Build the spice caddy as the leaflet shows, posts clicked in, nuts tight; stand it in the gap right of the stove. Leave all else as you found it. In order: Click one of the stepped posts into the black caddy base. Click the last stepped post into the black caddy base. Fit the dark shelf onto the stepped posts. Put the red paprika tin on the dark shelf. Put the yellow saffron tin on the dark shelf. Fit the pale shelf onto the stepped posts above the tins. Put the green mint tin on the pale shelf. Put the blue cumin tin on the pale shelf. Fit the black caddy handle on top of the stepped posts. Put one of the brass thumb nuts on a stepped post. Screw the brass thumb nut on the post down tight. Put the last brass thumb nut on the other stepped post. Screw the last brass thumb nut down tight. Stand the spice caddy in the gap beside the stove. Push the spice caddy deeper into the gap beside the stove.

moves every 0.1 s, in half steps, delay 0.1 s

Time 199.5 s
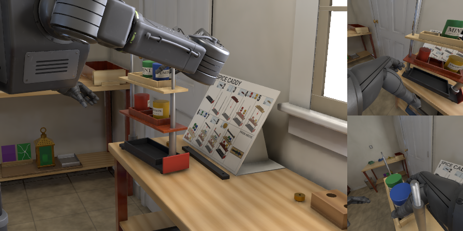C514 R487548604422560519522498598073t512496605i518582605m503582605r490582602l477581589e513528498 L427577608569571486481500402080t513511603i518411604m503410605r490409602l477414587e331504588

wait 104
R500476496t500504500i500496500m500495500r500495500l500495502
R500450496
R500422496t500504500i500496500m500495500r500495500l500495502e516452504
R502410496t500503500i500496500m500495500r500495500l499495501
R516426498t500503500i500496500m500495500r500495500l499495500
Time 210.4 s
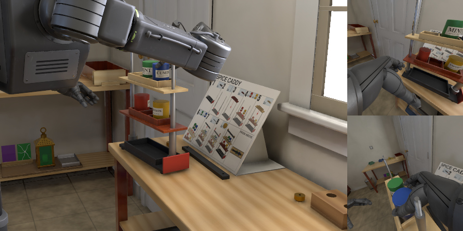C514 R487542604422560519522498598064t513500605i518578605m503577605r490577602l477575592e515524498 L428577608569571486481500402080t513511603i518411604m503410605r490409602l477414587e331504588

R532452498500500500500t500503500i500496500m500495500r500495500
R556486498500502494500t500503500i500496500m500495500r500495500l500497500
R572510498502504488500t500503500i500496500m500495500r500495500l500495500
R586532494502508480500t500503500i500496500m500495500r500495500l500495500
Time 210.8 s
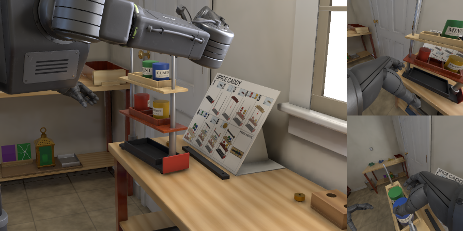C514 R493533604423561519522497598054t513504605i517572605m503570605r490570602l477569592e516518499 L427577608569571486481500402080t513511603i518411604m503410605r490409602l477414587e331504588

R590546490504510476500t500503500i500496500m500495500r499495500l500496500
R580550486504510476500t500503500i500495500m500495500r499495500l500495500
R566548484504508476500t500503500i500495500m500495500r500495500l500495500
R552544482502506478500t500504500i500495500m500495500r500495500l500496500
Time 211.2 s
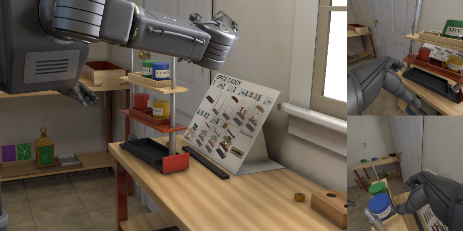C514 R506540604431569523526493596046t513507605i517567605m503565605r489565602l477564592e517519498 L428577608569571486481500402080t513511603i518411604m503410605r490409602l477414587e331504588

R544544480502506478500t500504500i500495500m500495500r500495500l500495500
R540546478504506478500t500504500i500495500m500495500r500495500l500495500
R536550476504508478500t500505500i500494500m500495500r500495500l500495500
R538558470506508474500t500506500i500494500m500495500r500495500l500495500e516516464
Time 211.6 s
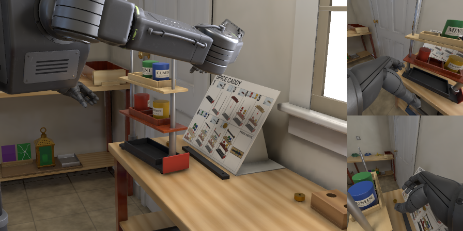C514 R515548601441576527528488595036t513512605i517561605m503558605r489558602l477558592e518522494 L427577608569571486481500402080t513511603i518411604m503410605r490409602l477414587e331504588

R536568464506508470500t500506500i500494500m500495500r500495500l500495500e516520454
R536582454508510464500t500506500i500494500m500495500r500495500l500495500
R534594448508512458500t500506500i500494500m500495500r500495500l500495500
R532604442510512456500t500507500i500494500m500495500r500495500l500494500
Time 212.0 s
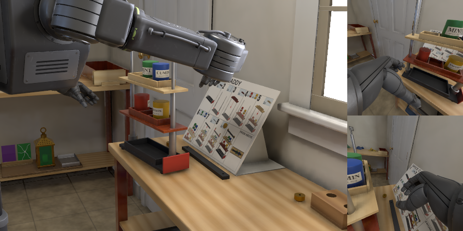C514 R521559597456584532530480593022t513518605i517554606m503552605r489552602l477551592e521525487 L427577608569571486481500402080t513511603i518411604m503410605r490409602l477414587e331504588

R526610440510510456500t500507500i500494500m500495500r500495500l500494500
R522614438512508456500t500507500i500494500m500494500r500495500
R520618440512508458500t500507500i500493500m500494500r500495500
R520622444512508460500t500507500r500496500
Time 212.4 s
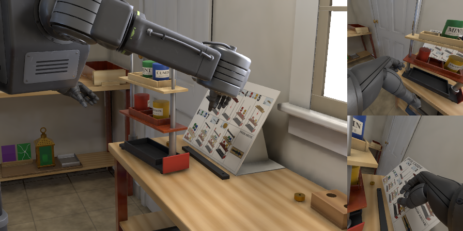C514 R528577588481590540530467590008t513526605i517547606m503546606r489546602l477545592e522533476 L427577608569571486481500402080t513511603i518411604m503410605r490409602l477414587e331504588

R522622448510510462500t500507499
R522616456508508466500t500507500
R520606462506508472500t501514495i499493497m501496498
R516592470506506478500t504529484i498483492m501492495
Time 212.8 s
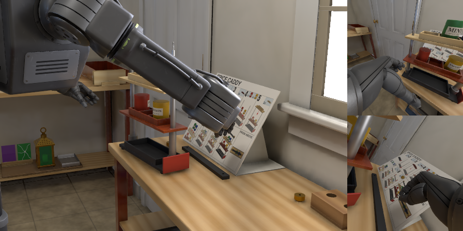C514 R532597580502589546525455586000t513533605i518543606m503542606r489542602l477544592e515549469 L427577608569571486481500402080t513511603i518411604m503410605r490409602l477414587e331504588

R512578478504504484500t502514494i499492497m500497498
R508564486t502513494i499491496m500497498
R506550490t501501499i500496499m500499500
R502532494t501500499i501497499m500500501
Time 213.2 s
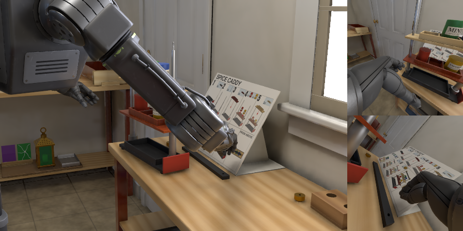C514 R535611576512587548522451584000t512538603i517543606m503541605r489542602l477544592e507557469 L427577608569571486481500402080t513511603i518411604m503410605r490409602l477414587e331504588

Rm500500501
Rt500502499m500500499
Rm500500499
hold
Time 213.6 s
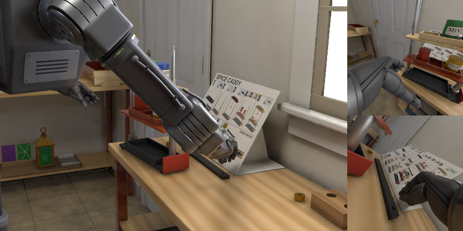C514 R535615576513587548522451584000t512535604i518541605m503541605r489542602l477544592e506558470 L427577608569571486481500402080t513511603i518411604m503410605r490409602l477414587e331504588

hold
hold
hold
R500498498
Rt500503499
hold
hold
hold
hold
Ri500500499
hold
hold
hold
hold
Rt500502499i500501500
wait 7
R500518500
R500534500502500500500
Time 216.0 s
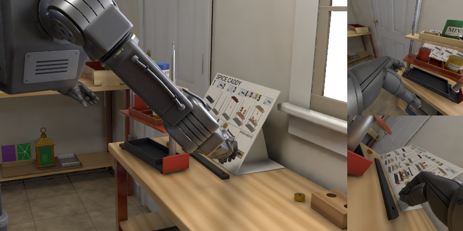C514 R535615576513587548522451584000t511534603i518541605m503541605r489542602l477544592e506558471 L427577608569571486481500402080t513511603i518411604m503410605r490409602l477414587e331504588

R500544500
R500540500
R500534498
R498526498
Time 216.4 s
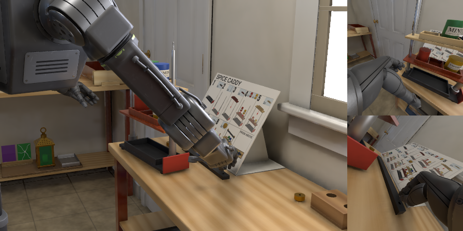C514 R535622576513587548522450584000t511534603i518541605m503541605r489542602l477544592e504558475 L427577608569571486481500402080t513511603i518411604m503410605r490409602l477414587e331504588

R498516496
R500512494t503518490i499491495m501494497
R504510482t506532477i498481489m501489494 L502500500
R506508468t508537467i496475483m502483491r500497500l500498500
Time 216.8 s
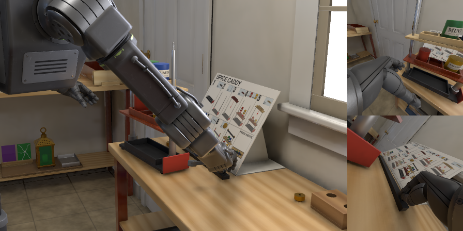C514 R535624576513586549522449583000t511539601i519539604m503542605r489542602l477544592e502558478 L427577607569571486481500402080t513511603i518411604m503410605r490409602l477414587e331504588

R508508448t507533474i497481487m501484492r500496500l500496500
R510508434t506529480i498483490m500485493
R512508428t505522486i499486492m501486493
R512508428t504516491i499488494m501487494
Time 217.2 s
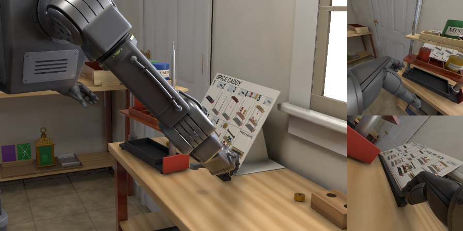C514 R536624569513586549522449583000t511546599i517538604m503544606r489539602l477541592e504559471 L427577608569571486481500402080t513511603i518411604m503410605r490409602l477414587e331504588

R512508430t503511495i499489495m501488495
R510508434t502507497i499492496m500490495
R510508444t501499500i500496498m499492496
R508508456t500493502i502499500m499493497
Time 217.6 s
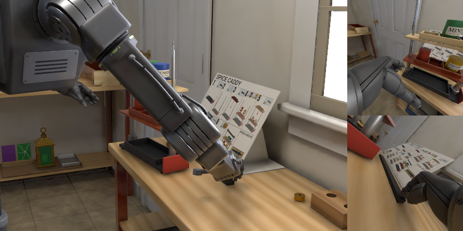C514 R539624558513586549522449583000t510545600i517539604m502546608r489538602l477540592e506560458 L427577608569571486481500402080t513511603i518411604m503410605r490409602l477414587e331504588

R506508472t501493502
R502508484i501500500
R500508490t501496501m502493497
Ri501501500
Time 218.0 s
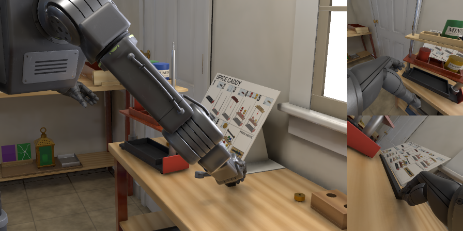C514 R539624555513586549522449583000t510540601i519538604m502544607r489538602l477540592e507559456 L427577608569571486481500402080t513511603i518411604m503410605r490409602l477414587e331504588

hold
Rm501493497
hold
hold
hold
hold
Rt501498500
hold
hold
hold
hold
Rt501499501
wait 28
Ri500502501
Rt502499501
hold
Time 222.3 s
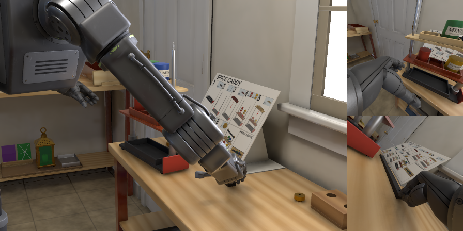C514 R539624555513586549522449583000t510539601i519539604m502545607r489538602l477540592e507559455 L427577608569571486481500402080t513511603i518411604m503410605r490409602l477414587e331504588

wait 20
R498480494i501501500
R498450496498502502500t501492502i501506502m501500499r499507501l498506501
R498416504496510506500t501479503i502519504m500512500r498522502l496518502
R494400508490520512500t501471502i500529503m499525500r500530500l499528501
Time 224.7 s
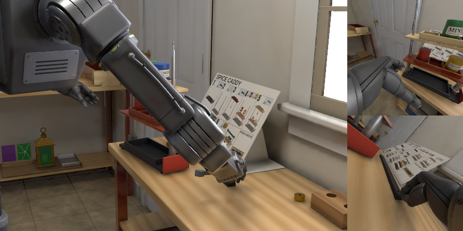C514 R539620554513587548523450584000t510535602i520543606m503544607r489542603l476543593e508558451 L428577608569571486481500402080t513511603i518411604m503410605r490409602l477414587e331504588

R492406512488528514500t500476501i500523501m500520499r501525499l502524499
R492422514484530516500t501486500i499519499m501516498r502513498l503515498
R492442516484534518500i499513498r501505499l502507498
R494454520482536520500i499509498
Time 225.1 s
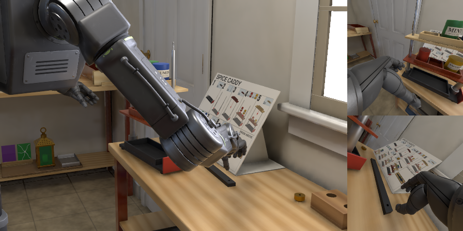C514 R538607556512590541537457583044t511509604i520565609m503566606r489569603l476570593e505560449 L427577608569571486481500402080t513511603i518411604m503410605r490409602l477414587e331504588

R494468520482538520500i499506498e478520548
R494478518482540520500i499504498e480516556
R492488520482540520500t501500501
R494496522482540518500i500502498
